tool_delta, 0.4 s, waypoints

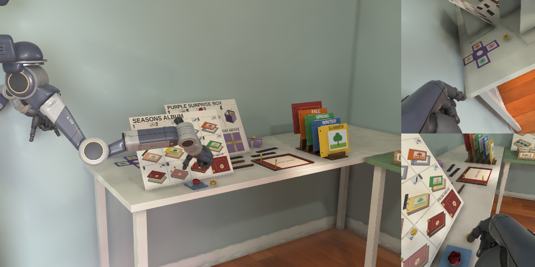R -20 465 1495, -30 81 50, 86 1 51, 45, tips 15 4 126, 15 85 126, 6 44 74, -10 40 66, -21 39 60. L -663 399 1692, 7 100 -1, -75 5 -66, 71, tips 15 12 123, 15 -104 124, 6 -44 74, -10 -40 66, -22 -39 59. Base. Camera 568, 0 22 98, 100 0 0

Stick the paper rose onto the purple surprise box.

R487524568499499500487t500507499i500491500m500500500r500500500l500501499 L500500500500500500500t500500500i501498500m500500500r500500500l501500500
